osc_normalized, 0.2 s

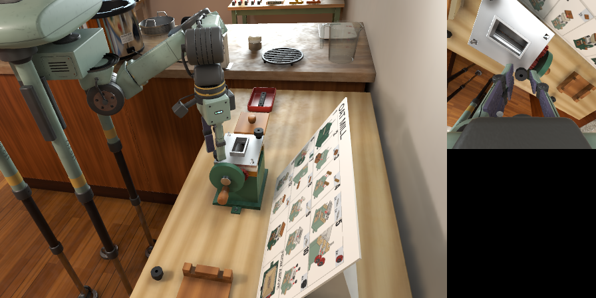R 619 -282 171, 0 0 -100, 46 -89 0, 31. Base. Camera 750 -908 645, -15 79 -60, 99 12 -9

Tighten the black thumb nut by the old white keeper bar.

[0.000, -0.001, 0.003, 0.001, 0.000, 0.694, 0.49, 0.000, 0.000, 0.000]
